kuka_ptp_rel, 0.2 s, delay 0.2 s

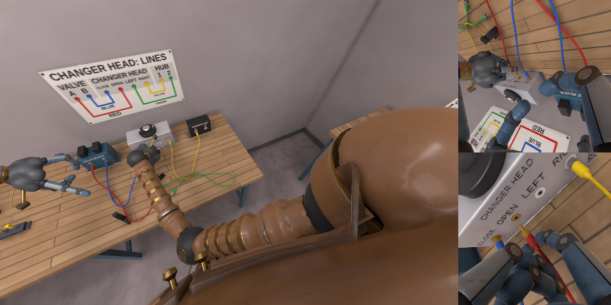R joints 104 -41 -116 81 -47 -59 -166, 779 164 54, 67 0 -74, -74 0 -67, 0, tips 0 28 137, 15 0 182, 0 -24 92, -15 0 181. L joints 81 77 -92 97 107 -66 -55, 677 431 213, 26 -56 -79, -33 72 -61, 26, tips 0 23 163, 146 0 157, 0 -23 163, -141 0 162. Torso joints 394. Base. Camera 101 -26 809, 52 -26 -81, -44 -90 0

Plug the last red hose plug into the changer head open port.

R: PTP_REL {A1 0.51, A2 -2.40, A3 1.87, A4 -1.60, A5 -2.56, A6 0.46, A7 0.36}
L: PTP_REL {A1 -0.01, A2 0.05, A3 0.03, A4 0.08, A5 -0.01, A6 0.02, A7 0.08}
L: GRIP(26.4)
